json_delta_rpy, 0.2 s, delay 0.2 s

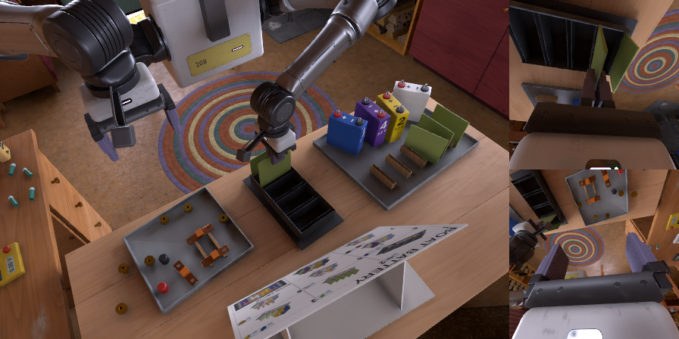R 526 -303 425, 0 0 -100, 0 -100 0, 94. L 473 -39 140, 0 0 -100, -100 -9 0, 3. Base. Camera 954 -295 799, -57 23 -79, 48 87 -10

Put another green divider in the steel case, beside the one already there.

{"left": {"position": {"x": 0.5, "y": -0.9, "z": -13.6}, "grip": 0.00}}
